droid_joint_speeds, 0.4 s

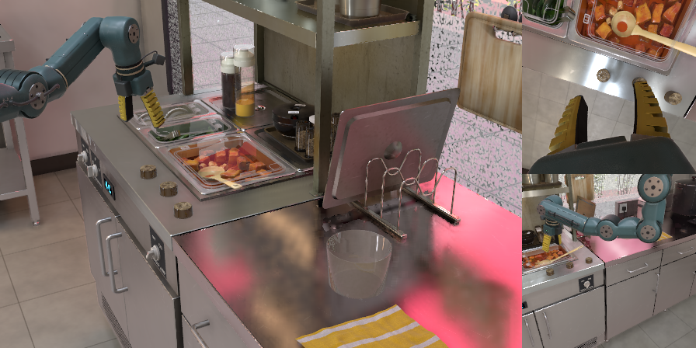R joints -41 1 70 37 -2 -96 8, 420 276 163, 18 12 -98, 53 -85 0, 74. Torso joints 397. Base. Camera -55 -1261 753, 42 81 -42, 89 -46 -1

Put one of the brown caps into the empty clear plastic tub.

[-0.08, 0.25, -0.16, -0.14, -0.01, 0.09, -0.02, 0.20, 0.000, 0.000, 0.000, 0.000]
